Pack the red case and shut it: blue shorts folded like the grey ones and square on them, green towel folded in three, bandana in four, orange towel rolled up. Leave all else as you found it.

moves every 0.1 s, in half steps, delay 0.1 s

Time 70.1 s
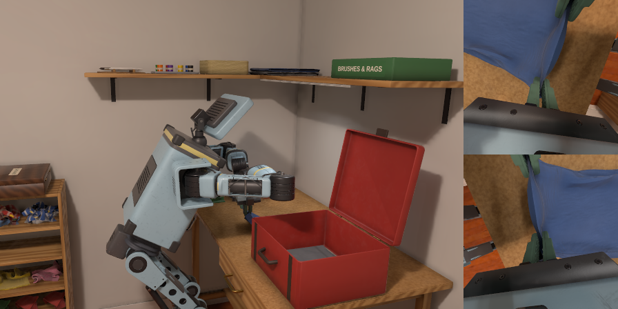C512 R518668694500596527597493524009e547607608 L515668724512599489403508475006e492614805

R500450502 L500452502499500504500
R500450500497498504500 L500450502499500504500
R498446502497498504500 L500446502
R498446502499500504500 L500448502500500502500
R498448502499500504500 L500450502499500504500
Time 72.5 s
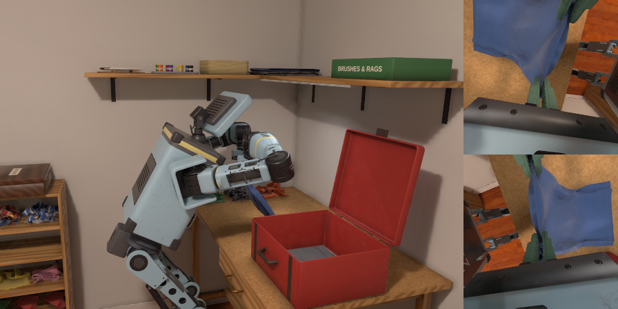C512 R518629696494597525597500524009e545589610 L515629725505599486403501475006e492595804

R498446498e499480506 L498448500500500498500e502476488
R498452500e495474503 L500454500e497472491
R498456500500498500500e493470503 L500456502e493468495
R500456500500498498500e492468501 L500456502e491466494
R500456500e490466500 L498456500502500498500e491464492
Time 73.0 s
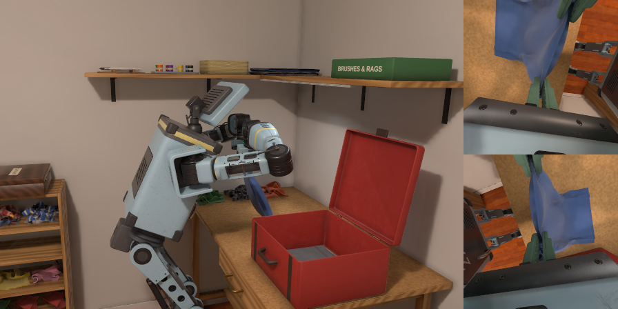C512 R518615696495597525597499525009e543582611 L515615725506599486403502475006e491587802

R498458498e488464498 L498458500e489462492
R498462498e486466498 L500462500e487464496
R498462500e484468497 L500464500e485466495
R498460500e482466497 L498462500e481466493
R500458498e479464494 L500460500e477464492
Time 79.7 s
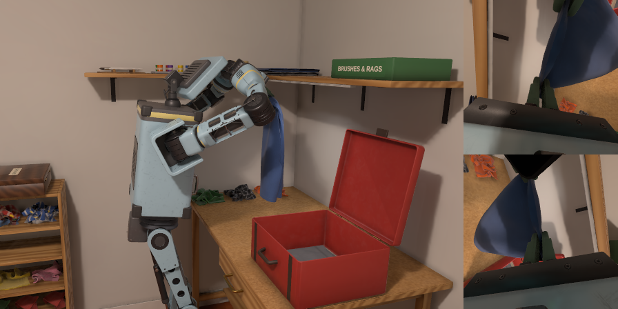C512 R543533703569556547557419514008e524537611 L540533732582557509444582487007e473537792

hold
hold
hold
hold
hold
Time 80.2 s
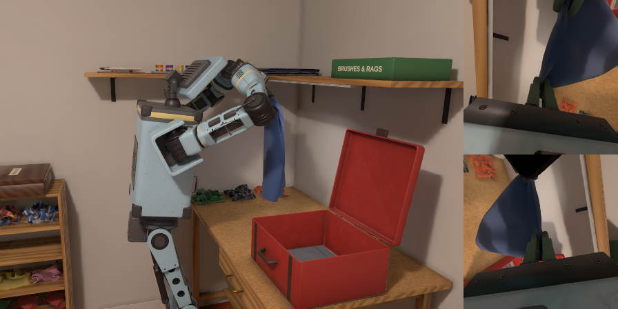C512 R543533703568556547557419514008e524537611 L540533732582557509444582487007e473537792

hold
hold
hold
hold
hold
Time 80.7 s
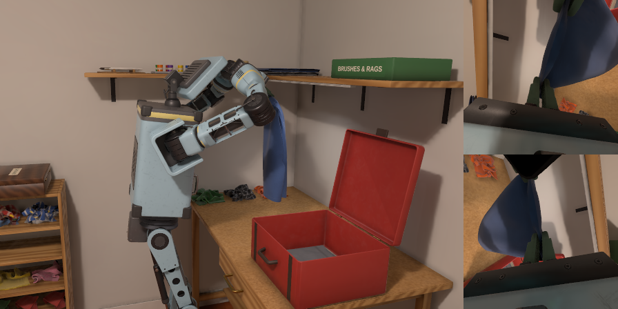C512 R543533703569556547557419514008e524537611 L540533732582557509444582487007e473537792

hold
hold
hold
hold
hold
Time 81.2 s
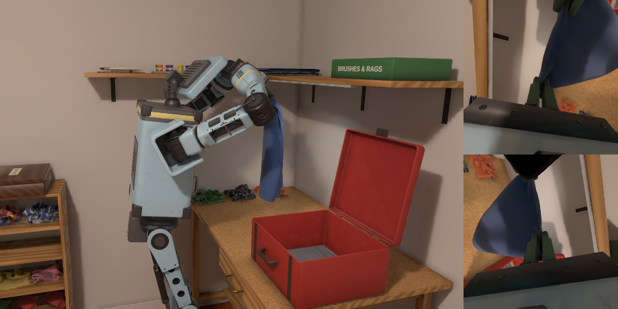C512 R543533703569556547557419514008e524537611 L540533732582557509444582487007e473537792

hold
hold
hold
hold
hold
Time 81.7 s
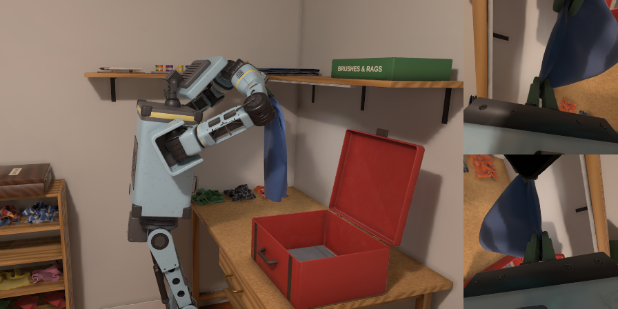C512 R543533703569556547557419514008e524537611 L540533732582557509444582487007e473537792

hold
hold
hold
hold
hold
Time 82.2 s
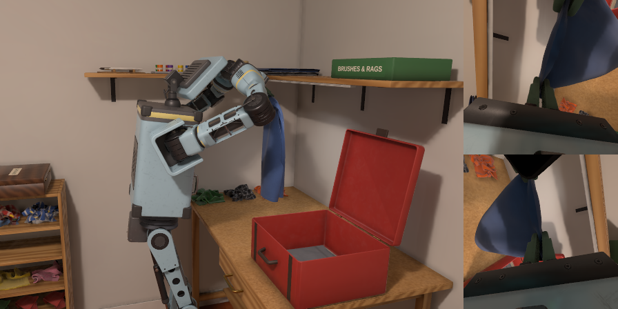C512 R543533703569556547557419514008e524537611 L540533732582557509444582487007e473537792

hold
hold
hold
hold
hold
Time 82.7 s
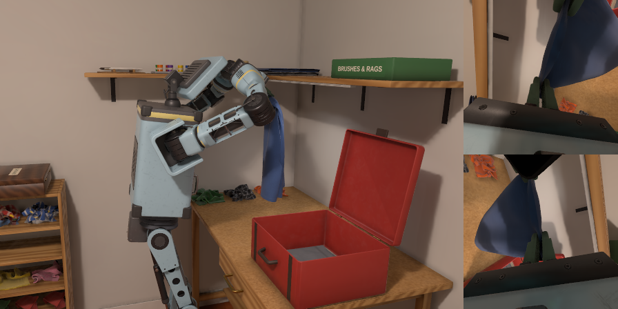C512 R543533703569556547557419514008e524537611 L540533732582557509444582487007e473537792

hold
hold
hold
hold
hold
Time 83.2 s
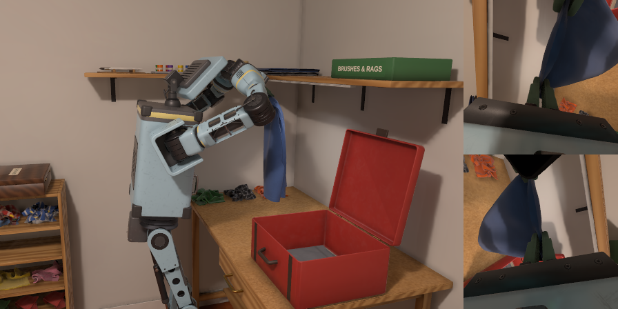C512 R543533703569556547557419514008e524537611 L540533732582557509444582487007e473537792

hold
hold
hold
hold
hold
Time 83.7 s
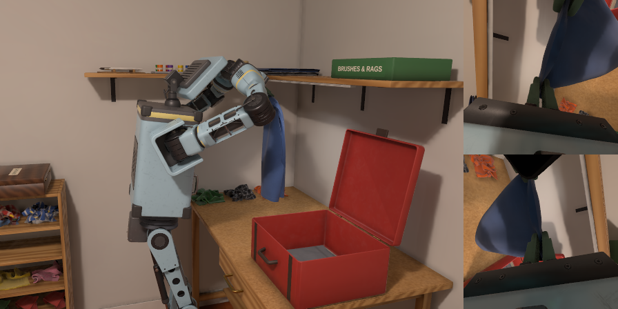C512 R543533703569556547557419514008e524537611 L540533732582557509444582487007e473537792

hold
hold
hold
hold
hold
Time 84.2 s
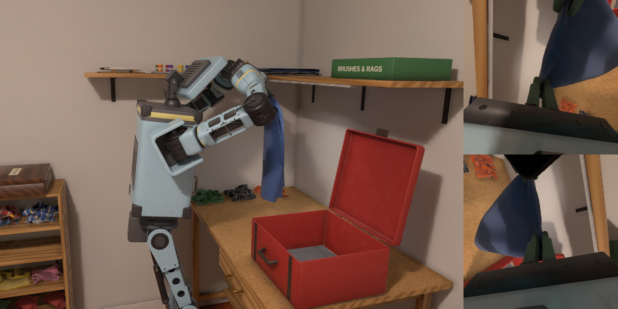C512 R543533703569556547557419514008e524537611 L540533732582557509444582487007e473537792

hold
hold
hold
B500498500
B500495500
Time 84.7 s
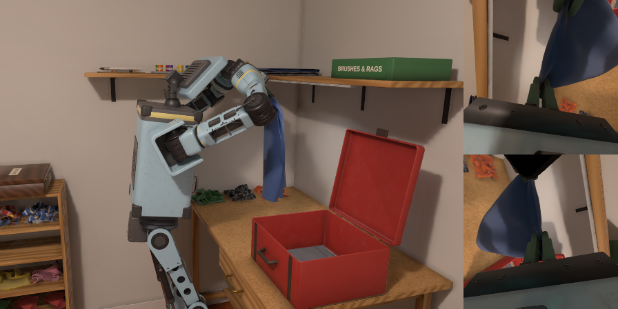C512 R543533703569556547557419514008e524537610 L540533732582557509444582487007e473537792

B501492501
B501488502
B501483502
B502479502
B502476503
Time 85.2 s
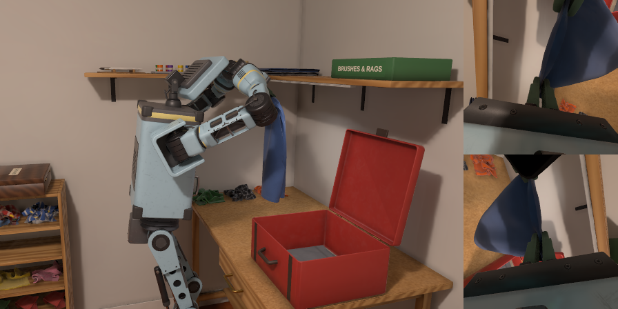C512 R545533698568556547557419514008e527537604 L542533727582557509444582487007e475537785

B502473503
B502471504
B502468504
B503466504
B503464504
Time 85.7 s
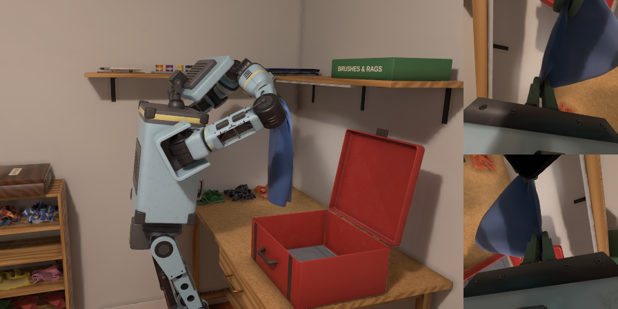C512 R551533684568556548557419515008e534537590 L547533713582557510445582486007e480537770

B503463505
B503463505
B503463504
B502463504
B502463504
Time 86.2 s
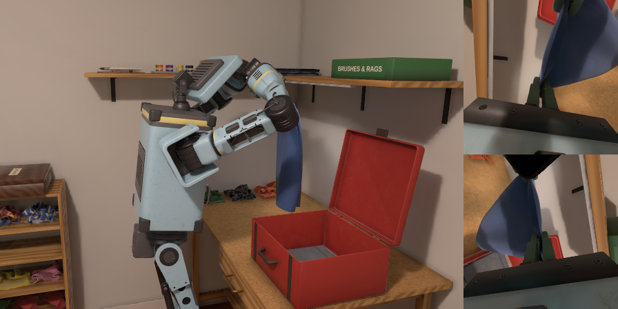C512 R558533667567556549556419516008e543537572 L554533696581557512445582485007e485537751

B503465504
B503467504
B502469504
B502472504
B502475503
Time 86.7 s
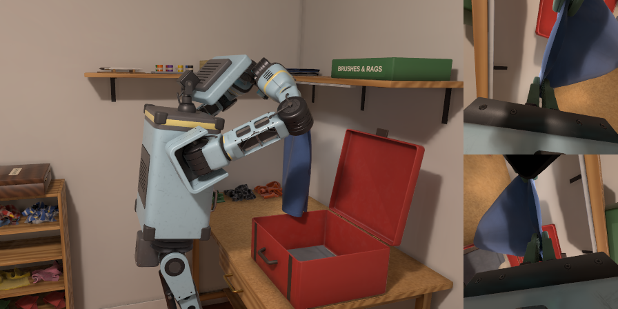C512 R565533651566556550556419517008e551537557 L561533680581557513445582484007e491537735

B502478502
B501481502
R500500502 B501485502
B501490502
B500494501
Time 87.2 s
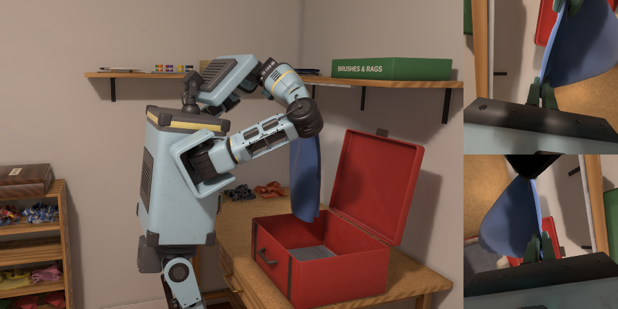C512 R569533642566556551556419517008e556537549 L564533671581557514445582484007e494537727

hold
B500499500
B501499500
B501498500
B500496500
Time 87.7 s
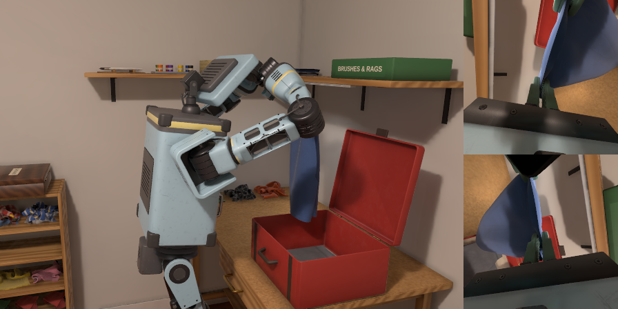C512 R570533641566556551556419517008e556537548 L564533671581557514445582484007e494537726

B500495501
B500495501
B500494501
B500494501
B501493501
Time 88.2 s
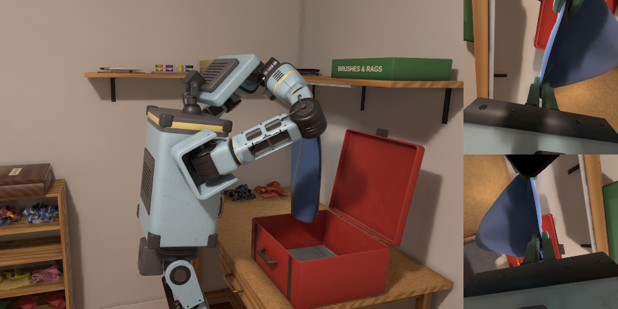C512 R570533639565556551556419517008e557537546 L565533668581557514445582484007e495537723

B501492500
B501491501
B501491501
B500491501
B500491501
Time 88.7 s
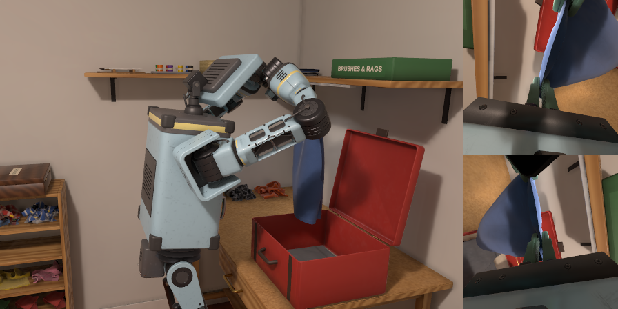C512 R573533635565556551556419517008e560537541 L567533664581557515445582483007e496537719

B501490501
B501489501
L502500500 B501489502
B501490502
B501490501
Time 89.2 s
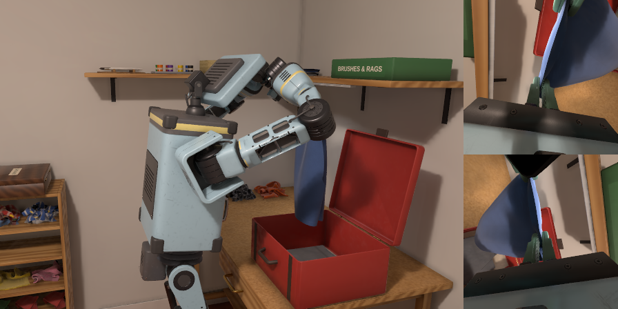C512 R575533630565556552556419518008e562537537 L569533660581557515445582483007e498537714

B501490501
B500490501
B500490501
B501490501
B501490501
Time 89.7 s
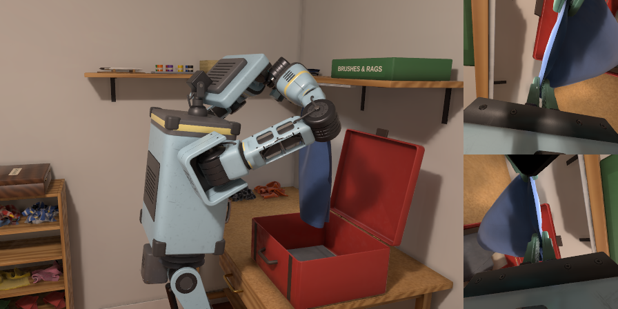C512 R577533626565556552556419518008e565537532 L571533655581557515445582483007e500537709

B501491501
B501492501
B500493501
B500493501
B500494501
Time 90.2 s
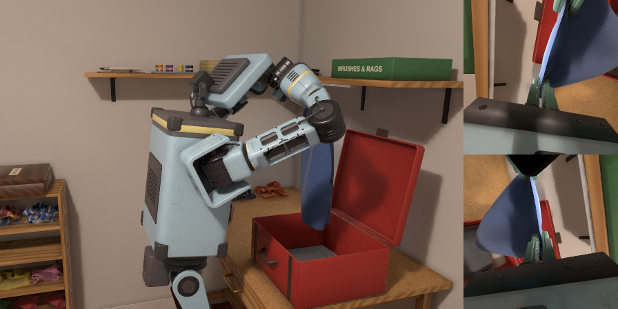C512 R579533622565556552556419518008e567537528 L573533651581557516445582483007e501537705

B501494501
B501495501
B500496500
B500497500
hold
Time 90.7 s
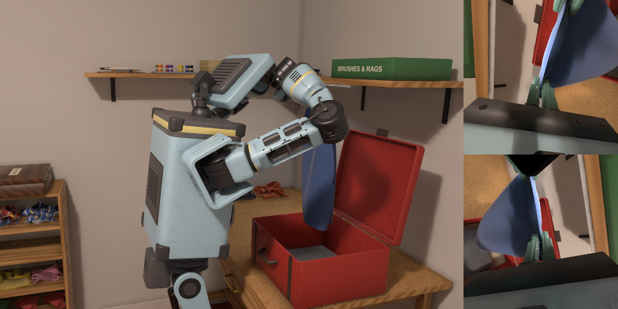C512 R580533620564556552556419518008e568537526 L574533649581557516445582483007e502537703

hold
hold
hold
hold
hold
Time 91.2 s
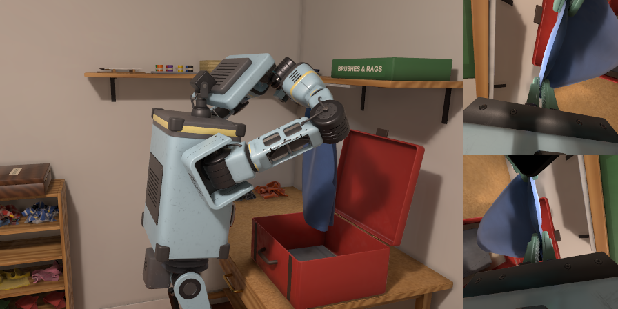C512 R580533620564556552556419518008e568537526 L574533649581557516446582483007e502537703

R500500500500500500500
R500500500 L500500500
hold
hold
hold
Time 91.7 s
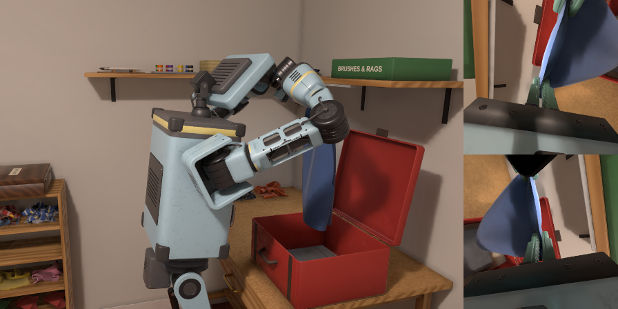C512 R580533620564556552556419518008e568537526 L574533649581557516446582483007e502537703

hold
hold
hold
hold
hold
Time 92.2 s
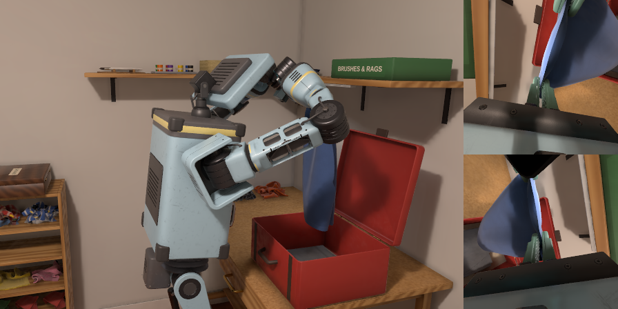C512 R580533620564556552556419518008e568537526 L574533649581557516446582483007e502537703

R500500500500500500500
hold
hold
R498498500
hold
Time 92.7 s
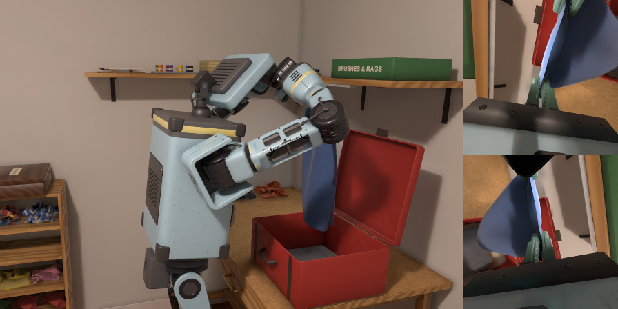C512 R580533620564557552556419518008e568537526 L574533649581557516446582483007e502537703

hold
hold
hold
hold
hold
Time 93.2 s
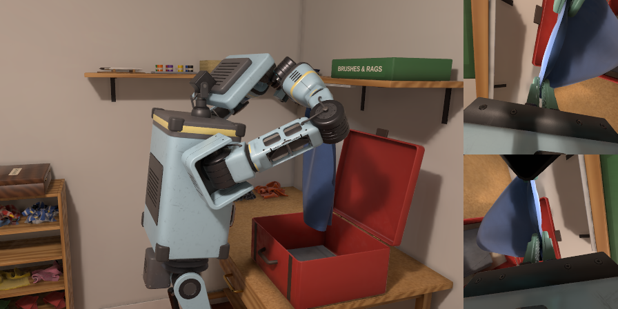C512 R580533620564557552556419518008e568537526 L574533649581557516446582483007e502537703

hold
hold
hold
hold
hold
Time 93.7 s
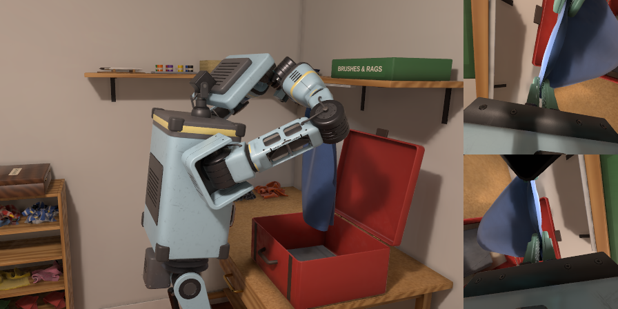C512 R580533620564557552556419518008e568537526 L574533649581557516446582483007e502537703

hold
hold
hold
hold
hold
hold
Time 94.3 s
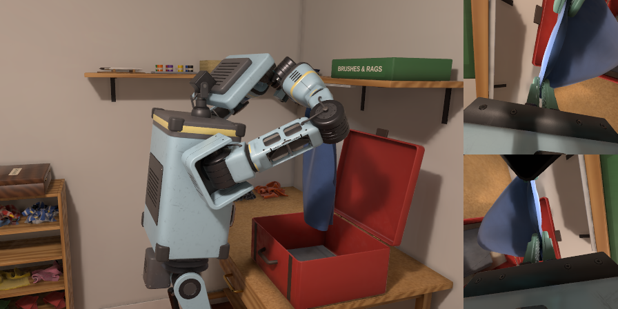C512 R580533620564557552556419518008e568537526 L574533649581557516446582483007e502537703

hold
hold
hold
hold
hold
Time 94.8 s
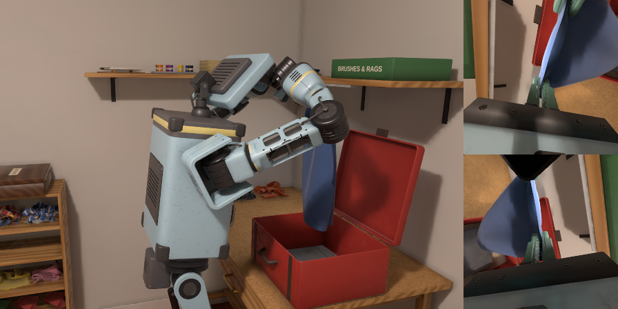C512 R580533620564557552556419518008e568537526 L574533649581557516446582483007e502537703

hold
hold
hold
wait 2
R508510487500500500500 L508512489500500502500
R516522476499500504500 L514524478499500506500
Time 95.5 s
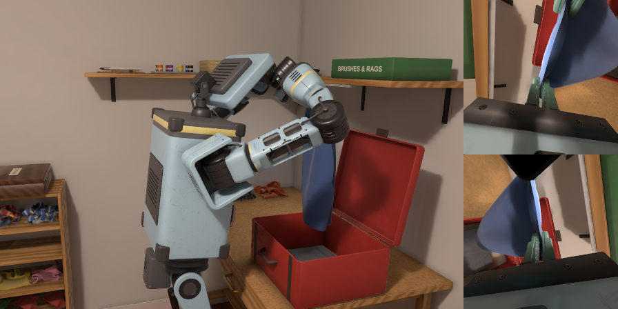C512 R580534620564557552556419518008e569537525 L574533649581557516445582482007e503537702

R519528471499500506500 L519530471497500506500
R519526471497498504500 L519528471497500506500
R517526474497498504500 L517526474499500506500
R517524474497500506500 L514526476499500506500
R517524472497500506500 L517528474497500506500
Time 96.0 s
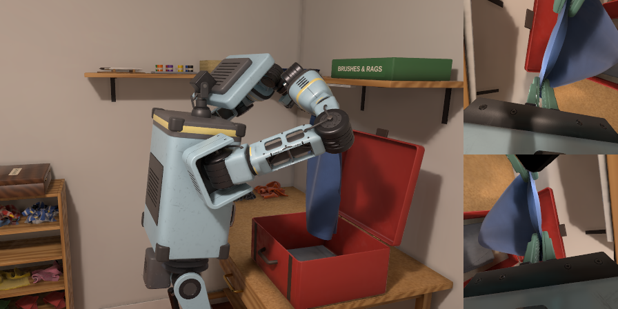C512 R585541612561560551560423520008e570544517 L579541641577562515441578481007e509539696

R517526472499500504500 L518528475497500506500
R517526472499500504500 L518528475499498506500
R517528474497500506500 L516528476499498506500
R513534484496500510500 L513534486497500508500
R511540494496500511500 L509540495494500511500
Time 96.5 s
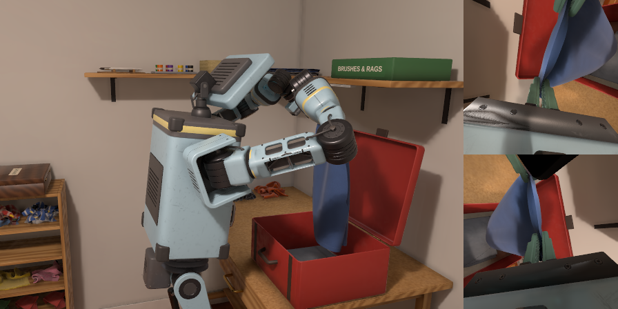C512 R590549605557565550564427521008e571550511 L584549634573567514436574479007e514543691

R510544500494500513500 L510544502494500513500
R510544500494500513500 L510546500496500513500
R511544498496500513500 L509546497496500513500
R511544496496500513500 L509544497496500513500
R509542497494500513500 L509544497496500513500
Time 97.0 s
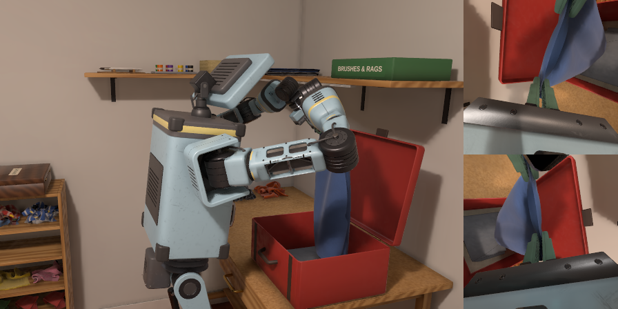C512 R593561605548574547573436525008e572556510 L587561634564576510427564475006e517549691

R509544497494500513500 L508544499494500513500e506516499
R508544499496500513500 L510544500494500513500
R507542497496500513500 L506544499496500513500
R491540492494500513500 L491542494495500515500
R475540490493500515500 L475538492495500515500
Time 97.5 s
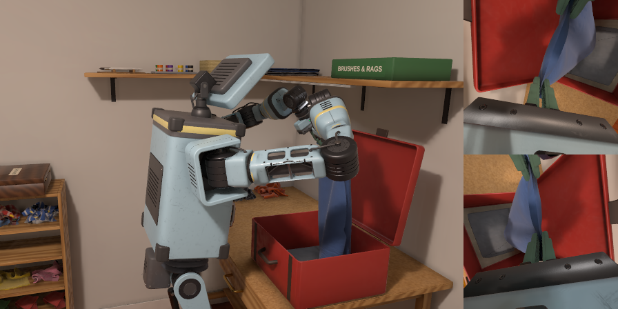C512 R595574604538582543581448528008e573561510 L589574633553584506420553473006e519555690

R467538488495500515500 L467538490494500513500
R466538488493500515500 L465538490493500515500
R463532490494500513500 L463532490495500515500
R463526490494500513500e497502491 L461526489496500513500
R459526489495500515500e497502491 L457526489496500513500
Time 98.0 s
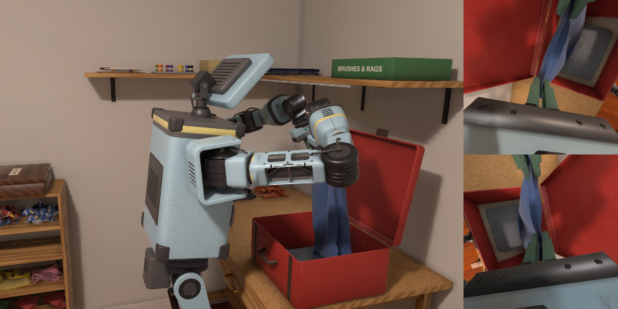C512 R586584601527588538587461530008e573564509 L580584630541591501413540470006e519560692

R459524489495500515500 L457524489493500515500
R460526487493500515500 L459526489493500515500
R459524489494500513500 L459524491496500513500
R459524489494500513500 L459524491495500515500
R463522490494500513500 L463522490496500513500
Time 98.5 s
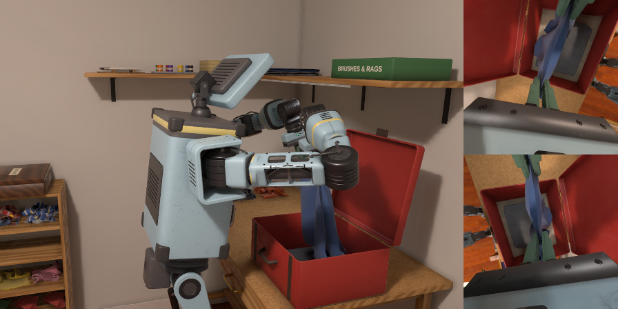C512 R574591598515593533591474532008e573566507 L568591627529596496409527469006e519564694

R477512492 L477514494497500508500
R492504497
hold
R500500500500500502500
hold
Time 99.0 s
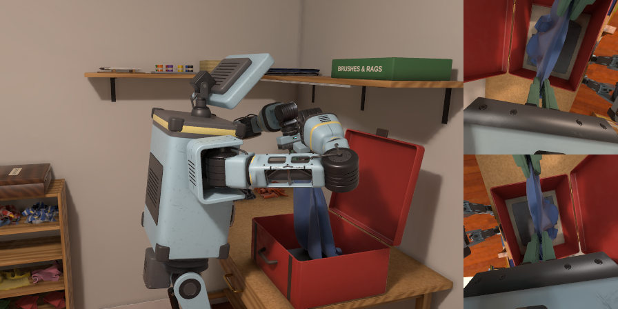C512 R570593597510594531592479532008e573567507 L564593626525597494408521468006e519566694

hold
hold
hold
hold
hold
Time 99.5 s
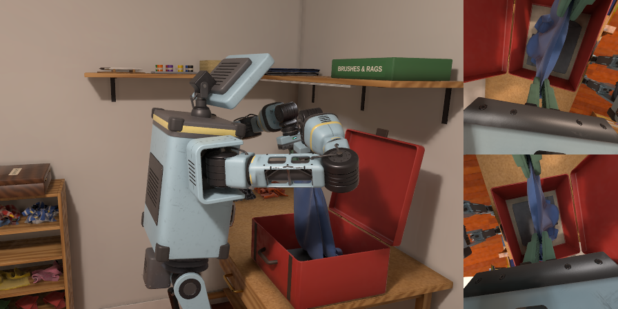C512 R570593597510594531592480532008e573567507 L564593626524597494408521468006e519566694

hold
hold
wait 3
R487506494499500504500 L487506496499500504500
R473514489497500508500 L471514491499500508500
R467516488497500508500 L466518488496500510500
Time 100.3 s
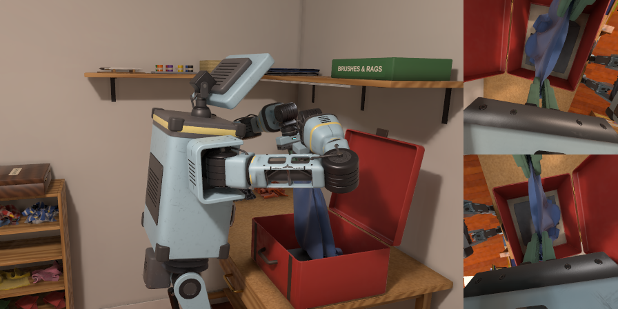C512 R568595596507595531593482532008e573567507 L561595625522597494407519468006e519567694

R467516488497500508500 L467516490496500510500
R467516488496500510500 L467516490496500510500e497506504
R467516488496500510500 L469516489497500508500e497504504
R467516488496500510500 L467516488496500510500
R469518489496498510500 L467518490496500510500
